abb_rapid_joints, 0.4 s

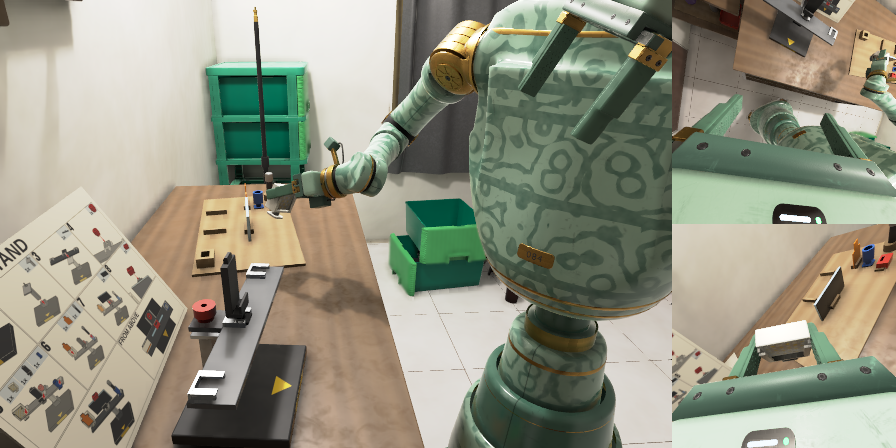R joints -30 51 -1 136 10 -121 -23, 295 -511 961, 41 -85 -34, -90 -30 -33, 60. L joints 107 42 -63 131 -107 106 29, 336 84 1230, 21 -38 -90, -55 -81 21, 110. Torso joints 366. Base. Camera 801 314 1302, -57 -72 -39, -78 62 0
T_ROB_R: MoveAbsJ [-29.9,50.7,-1.2,136.2,9.8,-120.6,-23.3], vmax, fine, tool0;
T_ROB_R: g_MoveTo 60.0;
T_ROB_L: MoveAbsJ [107.4,42.1,-63.0,131.0,-107.4,106.2,28.8], vmax, fine, tool0;
T_ROB_L: g_MoveTo 110.0;
Set_torso [365.5];
Set_base [0.0,0.0,0.0];

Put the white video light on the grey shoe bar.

T_ROB_R: MoveAbsJ [-9.7,45.8,-23.1,139.4,0.9,-121.6,-31.2], vmax, fine, tool0;
T_ROB_R: g_MoveTo 50.0;
T_ROB_L: MoveAbsJ [107.1,42.3,-63.0,131.1,-107.5,106.0,28.8], vmax, fine, tool0;
Set_torso [366.8];
Set_base [0.1,0.1,0.0];
